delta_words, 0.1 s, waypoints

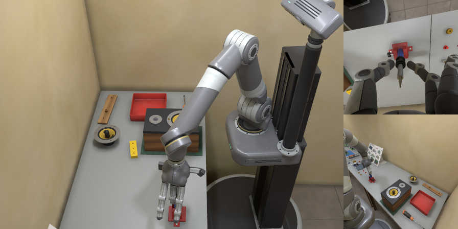R -5 1189 907, 0 100 0, -26 0 -97, 32, tips 0 -29 176, 30 120 161, 0 27 178, -30 124 157. Base. Camera 1331, -1 66 75, 100 2 0

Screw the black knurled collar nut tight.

R down 1 ccw 25 open 1t500500500i500503497m500499500r500500501 B501500500
